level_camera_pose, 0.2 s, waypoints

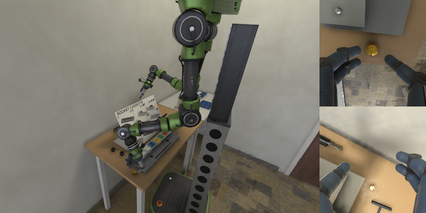R -130 516 1229, -45 87 20, 7 -19 98, 77, tips 0 -48 145, 12 46 146, -12 46 147. L -98 714 603, -2 100 2, 82 3 -57, 39, tips 0 29 146, 12 -28 146, -12 -27 147. Base. Camera 1568, 3 46 89, 100 -6 0
R468629557455587520507481598077t500500500i500500500m500500500 L475679401498600502582503443039t500500500i500500500m500500500 B500500500

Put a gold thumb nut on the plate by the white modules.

R468629557455587520507481598078 L476679401498600501582502442039
